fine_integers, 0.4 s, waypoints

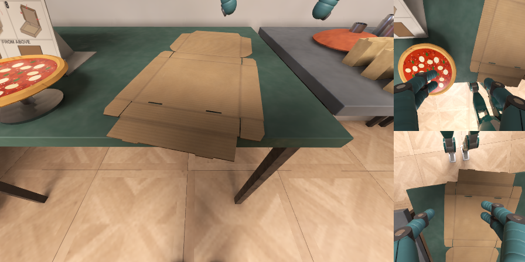R 391 -85 197, 1 4 -100, 10 99 4, 87, tips 0 -56 146, 12 48 147, -12 48 147. L 484 280 222, -1 -4 -100, -10 -99 4, 87, tips 0 55 146, 12 -49 147, -12 -49 147. Base. Head 0 50. Camera 185 0 217, 64 0 -77, 0 -100 0
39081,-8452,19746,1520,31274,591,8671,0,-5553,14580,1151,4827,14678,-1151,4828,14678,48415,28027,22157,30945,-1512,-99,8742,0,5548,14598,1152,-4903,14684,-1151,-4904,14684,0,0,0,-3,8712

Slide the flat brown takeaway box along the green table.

40351,-11211,13569,2565,31172,996,5762,0,-4230,14181,1151,3234,13181,-1152,3234,13181,48813,23879,14759,30668,-2467,-92,5801,0,4218,14185,1152,-3300,13241,-1152,-3300,13241,-5,-12,0,1,8712
